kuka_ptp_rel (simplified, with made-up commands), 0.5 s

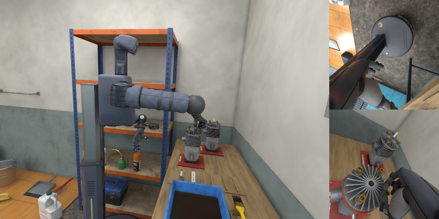R joints 86 16 -98 89 56 -55 53, 578 59 255, 0 1 -100, 85 53 0, 2, tips 13 35 107, 19 58 109, 7 44 63, -10 42 56, -22 41 51. L joints -39 14 9 136 54 -102 136, 198 151 119, 26 -88 -40, 57 -20 80, 96, tips 15 12 123, 21 -106 124, 4 -106 125, -13 -107 122, -28 -104 102. Torso joints 827. Base. Camera 115 -969 602, 20 96 -18, 98 -19 5

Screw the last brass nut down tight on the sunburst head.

R: PTP_REL {A1 -0.20, A2 -0.59, A3 0.20, A4 0.85, A5 -2.81, A6 -2.64, A7 5.53}
R: GRIP(0.0)
R: SET_thumb({thumb_x 0.0, thumb_y 0.2, thumb_z -1.2})
R: SET_ring({ring_x 0.4, ring_y 1.7, ring_z -0.4})
